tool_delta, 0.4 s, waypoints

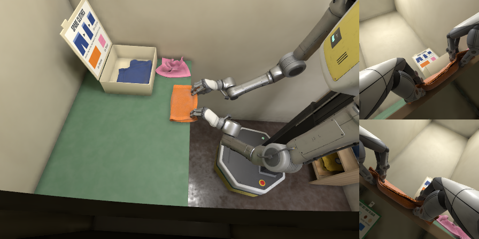R 118 860 686, -82 56 -15, -55 -83 -10, 4, tips 16 37 135, 26 56 136, 7 59 136, -11 54 132. L 111 859 537, -76 56 33, 51 83 -22, 3, tips 16 -36 135, 26 -55 136, 7 -56 138, -11 -54 132. Base. Camera 1654, 3 87 50, 100 -3 0

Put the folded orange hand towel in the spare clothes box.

R498527490510500500496t504535484i494479490m499488493r500494497 L497472490490501500497t505466485i494521490m498515492r500502499 B500500500
